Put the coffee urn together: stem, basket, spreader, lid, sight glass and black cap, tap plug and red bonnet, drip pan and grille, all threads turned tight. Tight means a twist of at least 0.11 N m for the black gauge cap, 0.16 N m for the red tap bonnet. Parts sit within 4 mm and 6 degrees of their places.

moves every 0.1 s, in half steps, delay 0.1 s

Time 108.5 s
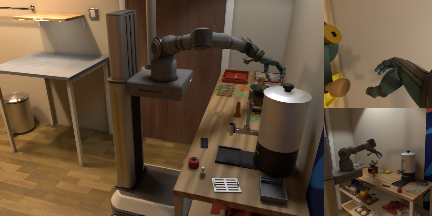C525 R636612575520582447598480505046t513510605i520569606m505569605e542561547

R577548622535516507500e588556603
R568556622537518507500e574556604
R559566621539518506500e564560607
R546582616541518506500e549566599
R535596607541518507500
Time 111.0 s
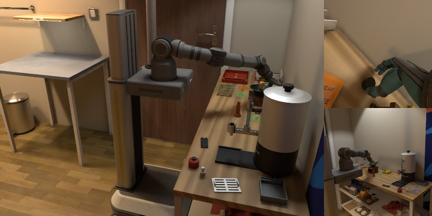C525 R656654619500600500596500471046t513510605i520569606m505569605e563590585

hold
hold
R498512499501502502500
R497526497t500504500i500497500m500497500
R497534497i499498500m500499500
R497534497t500509499i499496499m500496499
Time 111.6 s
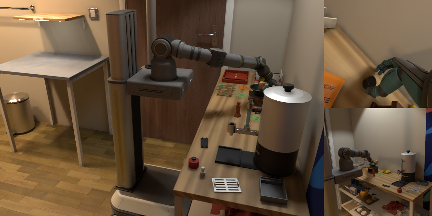C525 R655656619500600500595500470043t513512605i520567606m505567605e563590585

R498524499t500501500i500499500m500499500
Rt500506499i500496499m500496499
Rt500498500i500499500m500499500
Rt500501500i500498500m500498500
R499500498t500503501i500496501m500496501
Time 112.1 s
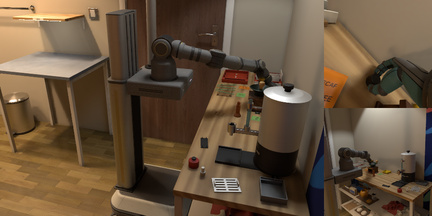C525 R655660619500600500595500470035t513517604i520564605m505564605e563592587

hold
Rt500504500i500495500m500496500
Rt500505500i500494500m500495500
Rt500505500i500494500m500495500
Rt500501500i500499500m500499500
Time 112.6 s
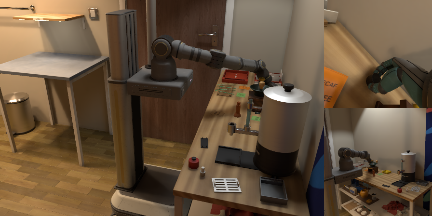C525 R655660619500600500595500470025t513521605i520558606m505559605e563592587

Rt500508498i500497499m500498499
Rt501514496i499495498m500495498
Rt501517494i499492497m500493497
Rt501516495
Rt501516495i499490498m500491497e499506498
R499494498
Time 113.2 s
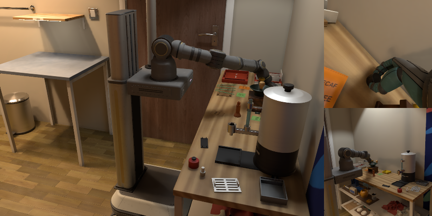C525 R655660619500600500595500470022t513523604i520557605m505558605e563592587

R499476498
R499454498500504500500
R500420492500510500500
R498390484500518500500
R494370469500522500500e501444465
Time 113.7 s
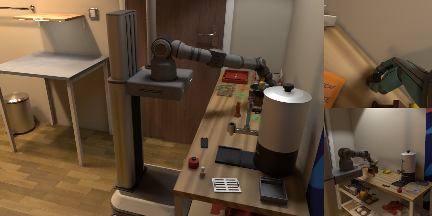C525 R655655618500600500595500469022t513523604i521557606m505558605e563591585

R485364452500526500500
R474368428500526500500
R465378410500526500500
R453392397500524500500
R443406387499524502500t502516495i498491497e460456407
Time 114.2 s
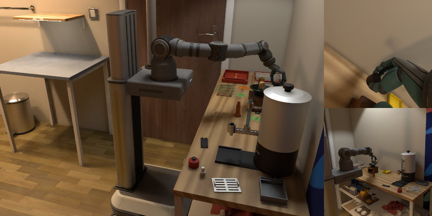C525 R653631609500600500589500454022t513523604i521557606m505558605e562579575

R433420381499524502500
R427430377499522502500
R423438376500522500500
R419444375500522500500e423474407
R417448375500522500500e419478414
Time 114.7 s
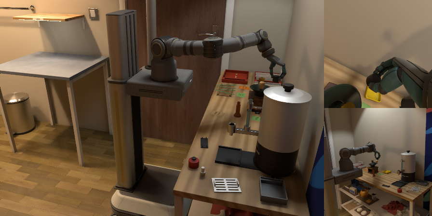C525 R639614585500600500580500440022t513522604i520556605m505558605e550570553

R414452374501520502500e414484420
R414454374501520502500e410486427
R414456374501520502500
R412458375501520502500
R412458375500520500500e402486450
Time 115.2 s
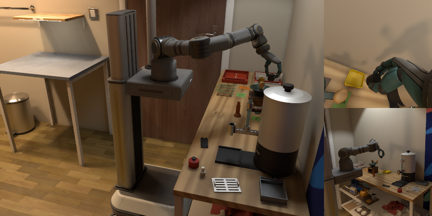C525 R625606564500600500572500431022t513522604i520556605m505558605e536568541

R412458375498520501500e399488457
R412460375498520501500e403496464
R414462374499520502500
R414462374501520502500
R414464372501520502500
